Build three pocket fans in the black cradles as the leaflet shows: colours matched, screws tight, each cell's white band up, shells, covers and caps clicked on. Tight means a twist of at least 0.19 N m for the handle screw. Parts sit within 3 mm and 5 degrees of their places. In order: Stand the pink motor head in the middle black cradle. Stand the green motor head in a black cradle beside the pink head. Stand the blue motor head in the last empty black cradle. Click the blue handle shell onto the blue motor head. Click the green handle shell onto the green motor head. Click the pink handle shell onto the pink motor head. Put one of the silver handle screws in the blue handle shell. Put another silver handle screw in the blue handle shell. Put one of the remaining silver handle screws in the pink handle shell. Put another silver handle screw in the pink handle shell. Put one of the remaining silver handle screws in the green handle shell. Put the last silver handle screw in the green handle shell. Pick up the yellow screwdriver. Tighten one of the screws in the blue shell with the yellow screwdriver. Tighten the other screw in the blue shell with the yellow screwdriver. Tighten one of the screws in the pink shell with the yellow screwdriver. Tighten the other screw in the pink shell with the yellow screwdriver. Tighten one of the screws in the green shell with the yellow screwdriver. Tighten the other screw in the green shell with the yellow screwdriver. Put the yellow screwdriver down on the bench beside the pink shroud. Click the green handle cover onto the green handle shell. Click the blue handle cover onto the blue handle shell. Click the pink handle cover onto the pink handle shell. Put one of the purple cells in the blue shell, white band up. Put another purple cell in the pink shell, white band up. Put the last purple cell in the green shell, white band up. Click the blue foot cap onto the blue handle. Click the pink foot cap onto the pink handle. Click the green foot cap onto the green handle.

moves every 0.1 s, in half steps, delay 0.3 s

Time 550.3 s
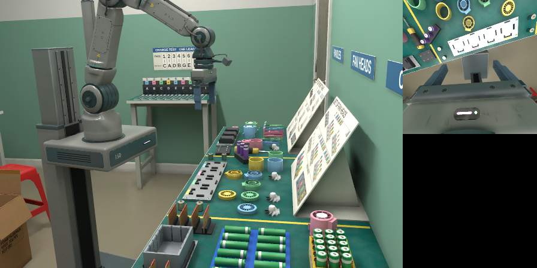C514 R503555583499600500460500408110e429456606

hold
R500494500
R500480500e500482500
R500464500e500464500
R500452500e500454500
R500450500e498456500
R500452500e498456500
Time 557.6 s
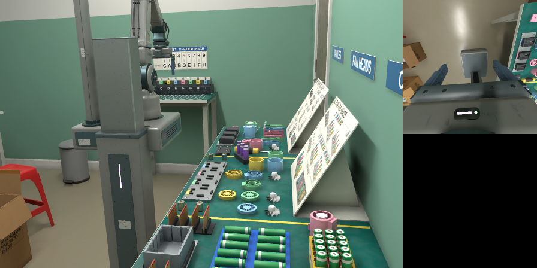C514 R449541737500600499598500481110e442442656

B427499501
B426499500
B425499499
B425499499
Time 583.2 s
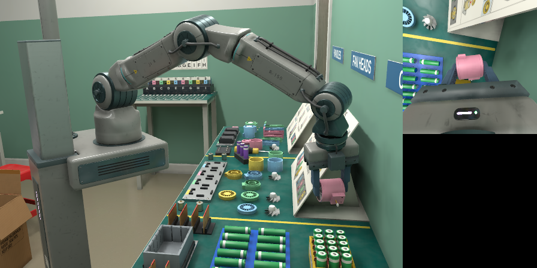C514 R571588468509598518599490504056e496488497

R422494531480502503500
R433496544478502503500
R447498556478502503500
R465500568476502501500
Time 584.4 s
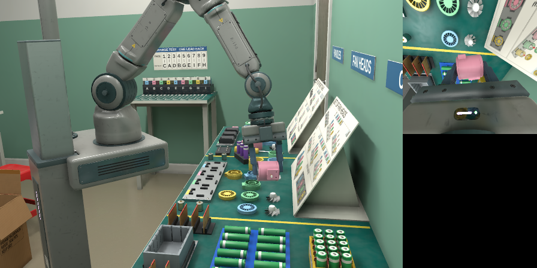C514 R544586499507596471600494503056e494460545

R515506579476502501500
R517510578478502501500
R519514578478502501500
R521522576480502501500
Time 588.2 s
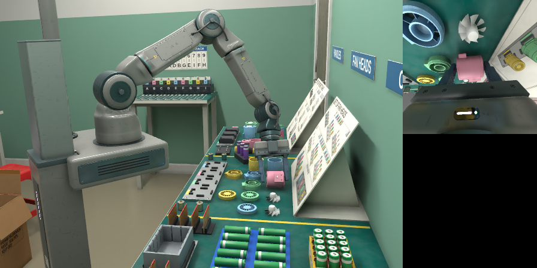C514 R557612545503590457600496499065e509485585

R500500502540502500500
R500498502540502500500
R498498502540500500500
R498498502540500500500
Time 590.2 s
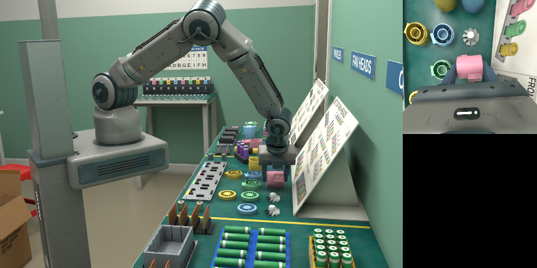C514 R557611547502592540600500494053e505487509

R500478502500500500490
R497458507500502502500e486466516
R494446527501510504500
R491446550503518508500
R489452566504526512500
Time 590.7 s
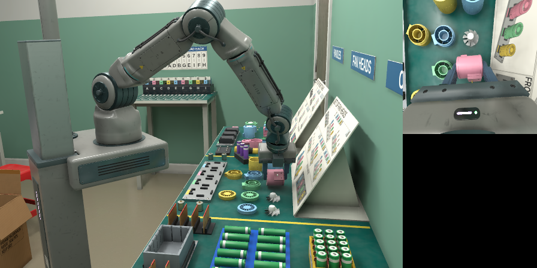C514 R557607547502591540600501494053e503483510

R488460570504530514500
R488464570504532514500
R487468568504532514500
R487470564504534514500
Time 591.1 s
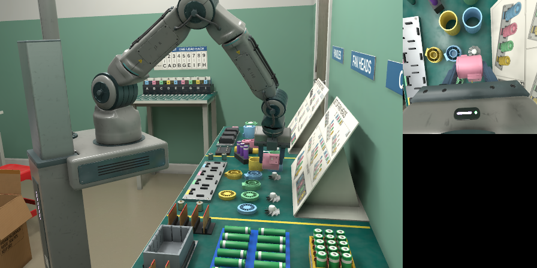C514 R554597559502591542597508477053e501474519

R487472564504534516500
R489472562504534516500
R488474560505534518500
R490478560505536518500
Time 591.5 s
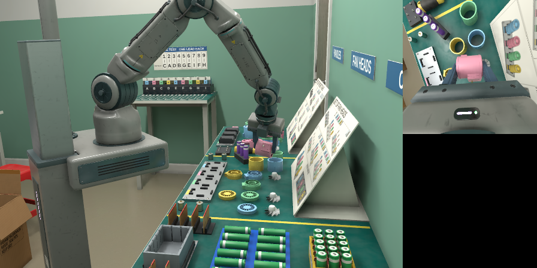C514 R552590573503590543587518454053e499468529

R488480560504536516500
R490482558504534516500
R490484556504534516500
R489488554505536518500
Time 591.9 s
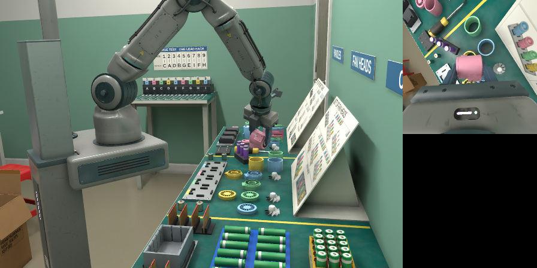C514 R549586586504589544570530434053e497464538

R490488556505536518500
R490490556505534518500
R491492554504534516500
R491494554504534516500
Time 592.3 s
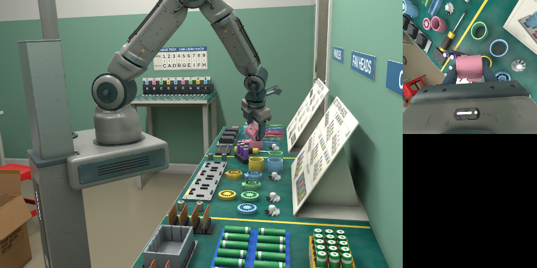C514 R547583598505589546546539420053e496462546

R489494554506534517500
R489496554506536517500
R491498552506536517500
R489498552505534518500
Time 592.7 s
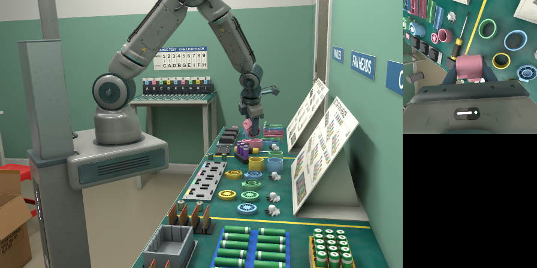C514 R545582609506588547520545413053e495461553

R489498554505534520500
R491498554505534520500
R491500552506534517500
R491500552506534517500
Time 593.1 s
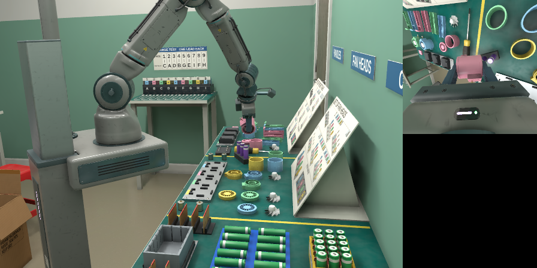C514 R543581620507587549491549413053e494461561

R489498554506534517500
R489498554505534520500
R489500554505534520500
R491500554507534519500
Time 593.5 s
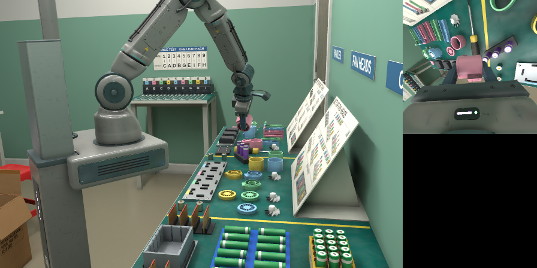C514 R541581631508586550464550421053e494461568

R491500554506534517500
R491502554506534517500
R488502556507532519500
R488504558507532519500
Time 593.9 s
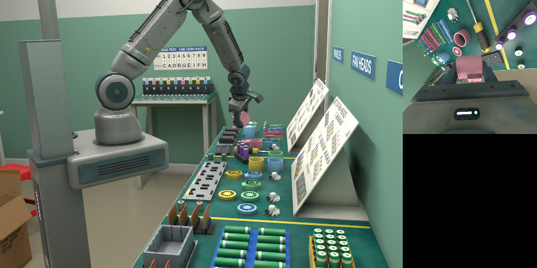C514 R539581642508585552439545435053e493463576

R490502558507534519500
R490504558507534519500
R490504560507534519500
R489508562507532521500
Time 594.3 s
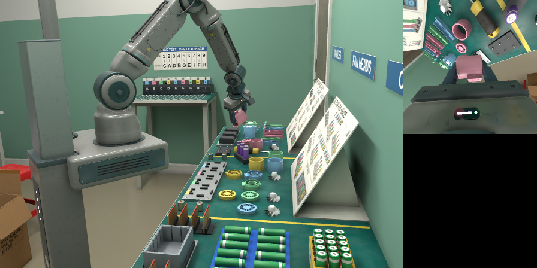C514 R537582654509584553420538454053e491465584

R487508564507532521500
R487510564507532519500
R487510568507532519500
R488510570507532519500
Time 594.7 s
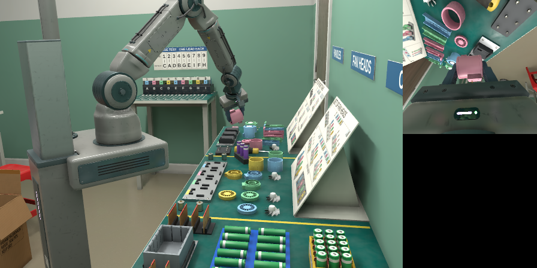C514 R535584667510583555406526477053e490468593

R488512572507530519500
R486514575506530517500
R487516577506528517500
R488520574506524515500
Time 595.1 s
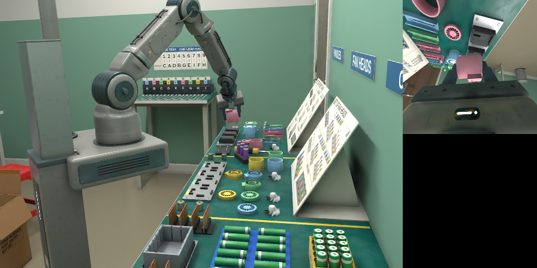C514 R532586682511582556401513500053e486473604

R493524564504518514500
R500532542503512508500
R507536523
R507526509
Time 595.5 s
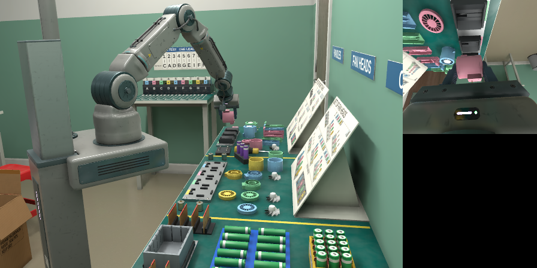C514 R530591697511582557402501518053e482481616

hold
hold
hold
R502516498
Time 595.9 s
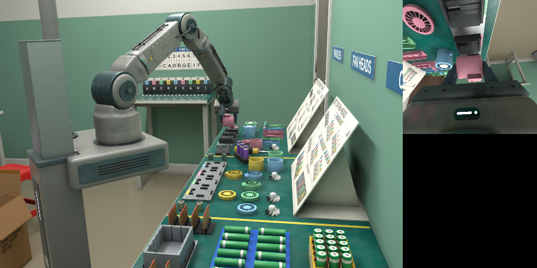C514 R531596700512581557402500520053e484487618

R501534496
R499540496
R501534496
R500528498
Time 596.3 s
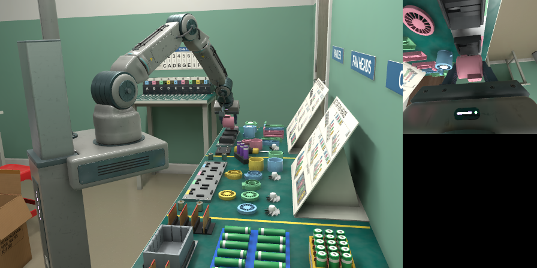C514 R531600700512581557402500520053e486489618

R500522500
R500512500
hold
hold
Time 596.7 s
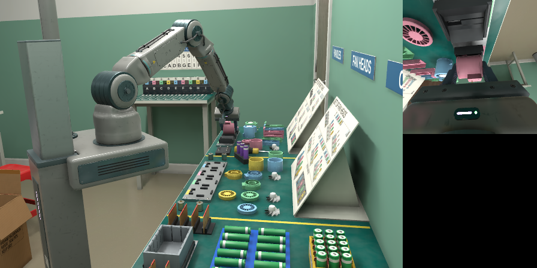C514 R531606700512581557402500520053e490493617

R500500498500500500517
hold
hold
hold
hold
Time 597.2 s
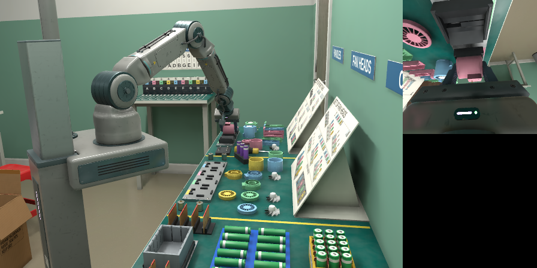C514 R531606699512581557402500520069e490493617

hold
R498476486
R494452473
R493428463
R491420465
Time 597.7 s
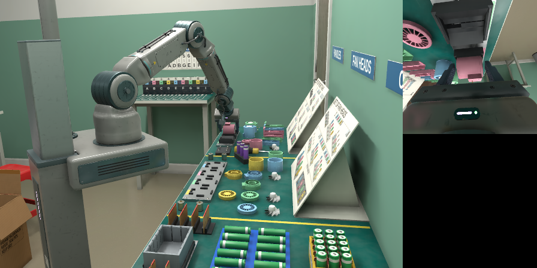C514 R531605699512581557402500520070e490492616

R495418477
R496424488
R499436496498500500500
R498450500
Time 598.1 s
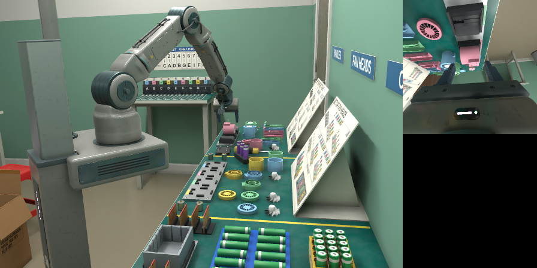C514 R529589692512581558402500520070e484478610

R498472500
R500490500
hold
hold
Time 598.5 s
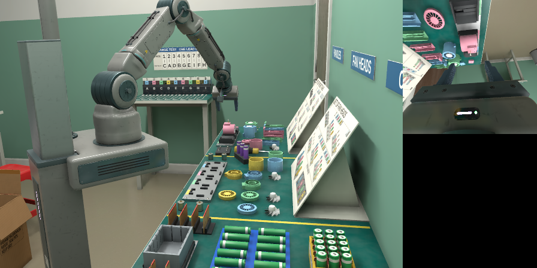C514 R529578691512581557402500520070e477472610

R500500500
B500500506
B500500516
B500500530
R496500503 B500500542
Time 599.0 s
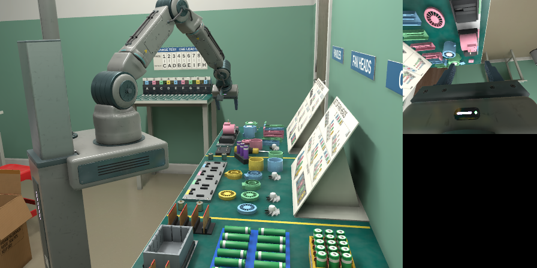C514 R529578691512581557402500520070e477472610

B500500552
B500500560
R498500500 B500500568
R498500500500498500500 B500500574
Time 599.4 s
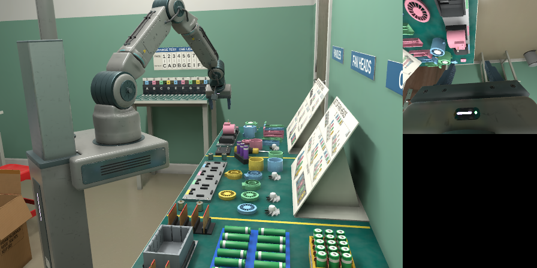C514 R515578701506581558401500511070e470472616

B500500579
R500498500 B500500582
B500500583
B500500582
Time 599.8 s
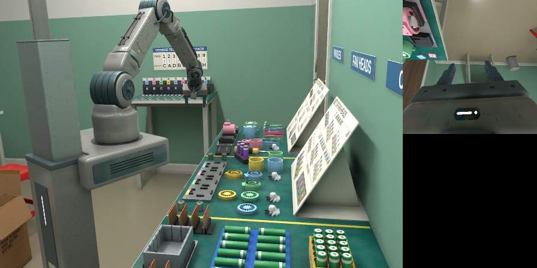C514 R482578717495581558400500490070e454472625

B500500579
B500500575
B500500568
B500500560
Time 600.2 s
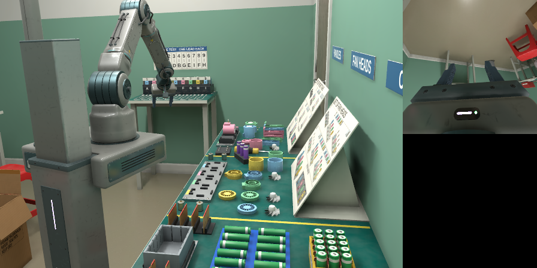C514 R440578726481581555406500467070e434472630

R502500500 B500500550
B500500540
R504500499 B500500528
B500500516
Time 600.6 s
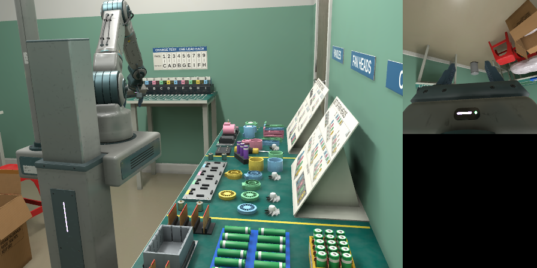C514 R405578726471581550414500450070e418472631

R504500499500502500500 B502500505
B510500500
B522500499
B536500500
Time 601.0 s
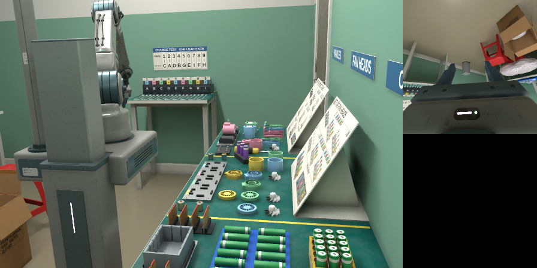C514 R392578725468581548417500444070e413472631

B548500500
B557500500
B562500500
B565500500
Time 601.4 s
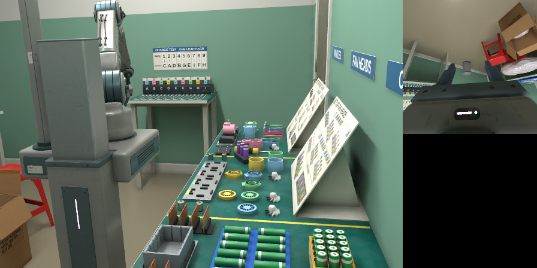C514 R394578735468581549417501444070e416472644

B565500500
B562500500
B555500501
B546500501
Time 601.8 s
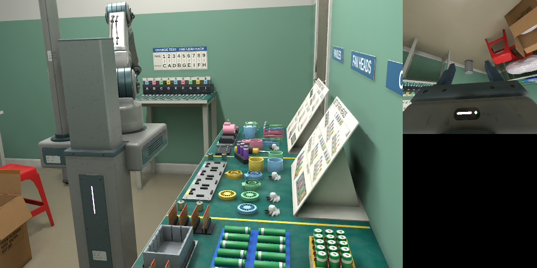C514 R399578761468581548417500444070e421472670

R500498498 B535500501
B522500500
hold
hold
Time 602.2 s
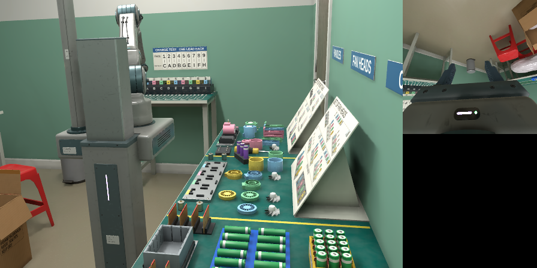C514 R403578782468581548417500444070e425472689

hold
hold
hold
hold
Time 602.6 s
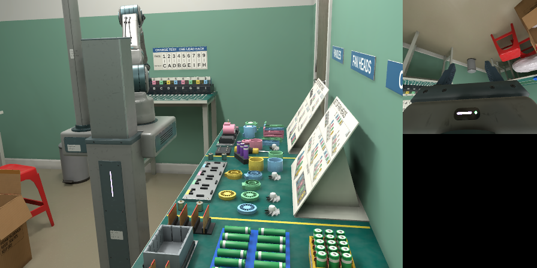C514 R404578785468581548417500444070e425472691

R504498497500500500490
R525496492
R550492483500498498500
R581496472497496496500
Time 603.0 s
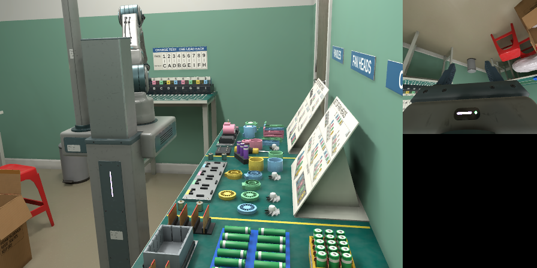C514 R404578786468581548417500444069e426472691

R602502465495494497500
R614510462495494495500
R617510459495492495500
R617510457495492495500
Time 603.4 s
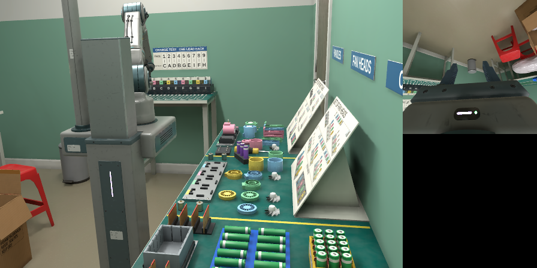C514 R416577781469583547418501443060e434468689

R617512457495492495500
R617514459495490493500
R617514459493490493500
R617512459493490493500
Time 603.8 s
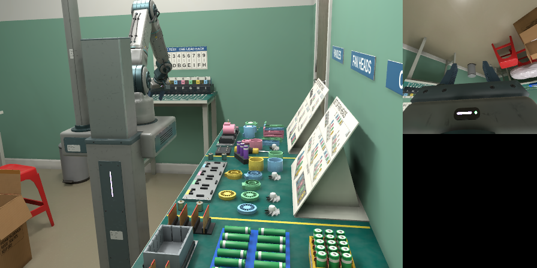C514 R441579773469585543421502438060e446467687

R617512457493490493500
R617510457493488493500
R617512457493488493500
R617512459493488493500
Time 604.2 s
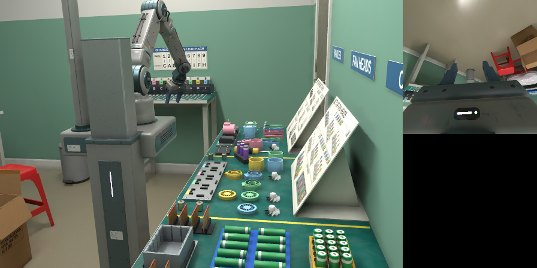C514 R465582764470588537426503433060e456469687

R617512459493490493500
R617512459493490493500
R617512457493490493500
R617512457493488493500
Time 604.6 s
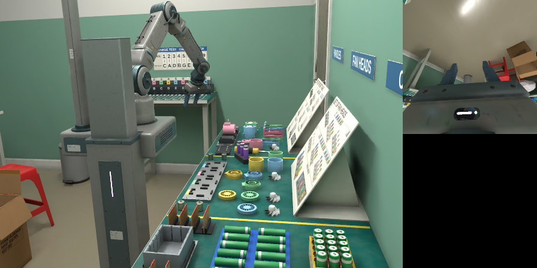C514 R490584756472591530432503426060e466473687

R617510459493488493500
R617510459493490495500
R617512459493490495500
R617512457493490495500
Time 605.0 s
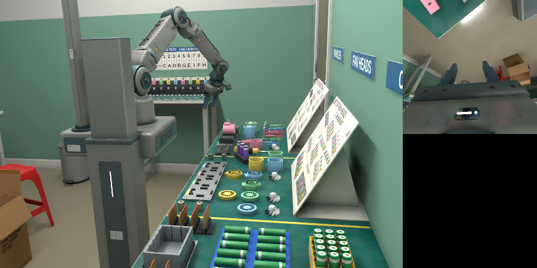C514 R514587747474594523439502421060e478480687

R615512459495492495500
R614512462495494497500
R610512462495494497500
R596514466497494496500
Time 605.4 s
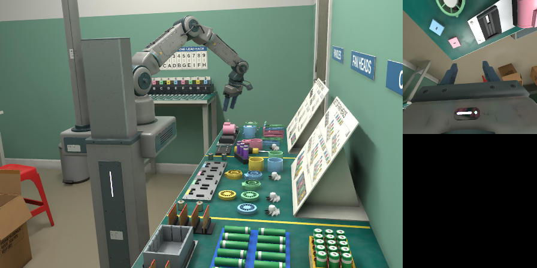C514 R539589738476596516445500417060e491491685

R579516473500496498500
R552524483
R529532492
R510524499500500498500
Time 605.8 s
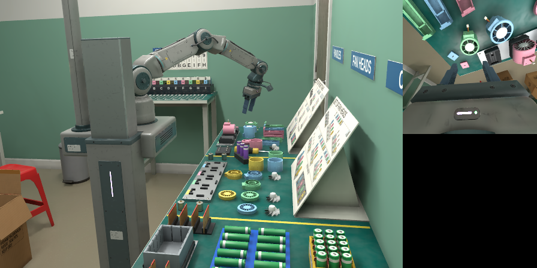C514 R560592731477596513448499414060e504506681

hold
hold
R500498500500500500500
hold
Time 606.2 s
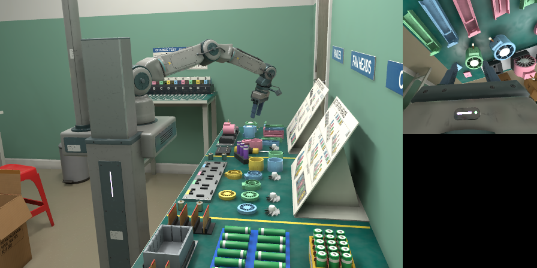C514 R566597729477597512449499414060e507512680

hold
R494490499495500493496
R488484498490500483500
R482484499487500478500
R481494495487502478500
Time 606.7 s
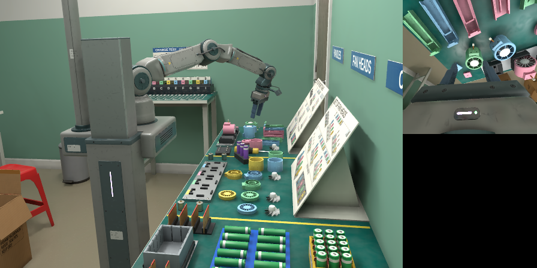C514 R566597729478597512449499414060e506511681

R485512496492502485500
R488526498
R494524499498500498500
hold
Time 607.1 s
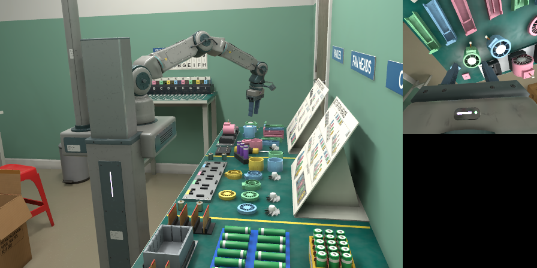C514 R562594728492600504448499415056e496501686

R500500500
hold
R500504500
R498522500
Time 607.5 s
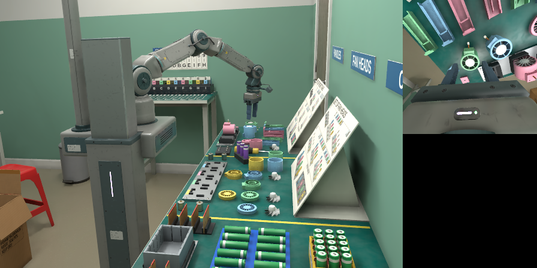C514 R561598728494600503448499415056e496502687

R496544503e501528510
R496556503e502536514
R496556503
R498546502
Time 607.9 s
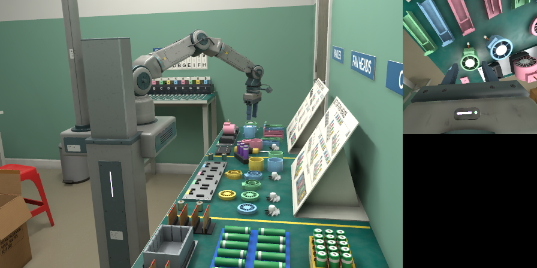C514 R561601728494600503448499415056e496505688

R498536500
R498518500
R498506500
hold
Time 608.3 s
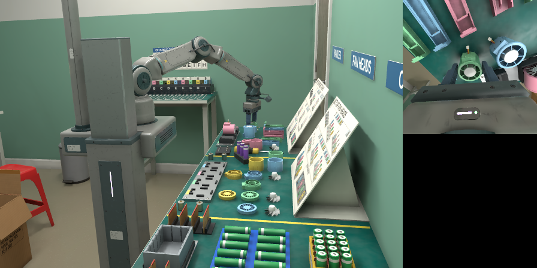C514 R561612729494600502448499415056e497511689

hold
R500500500500500500460
R500500500500500500460
R500500500500500500460
R500500500500500500490
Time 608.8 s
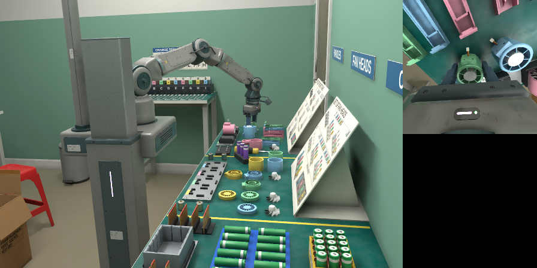C514 R560613729494600503448499415056e497512689

R500496500500500500490
R500478500500500500490
R500456500502500500500
R500434502511502492500
R503420506520506485500
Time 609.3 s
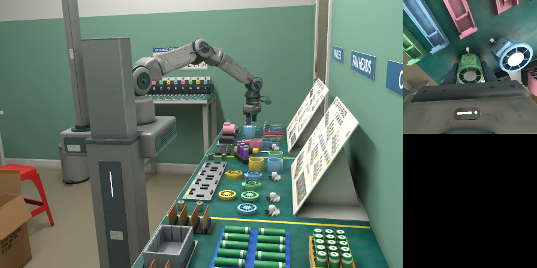C514 R560612729494600503448499415053e497511689

R505408507527510476500
R507404503532514469500
R496408488531514463500
R479420469525516460500
